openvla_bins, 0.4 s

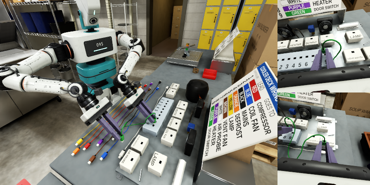R -85 185 574, 64 76 10, -48 50 -72, 15. L 73 137 698, 64 76 11, -47 50 -73, 15. Base. Camera 599, -3 -83 -55

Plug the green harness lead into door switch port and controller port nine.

128 128 128 128 128 128 1 124 138 133 126 128 127 0 128 128 128
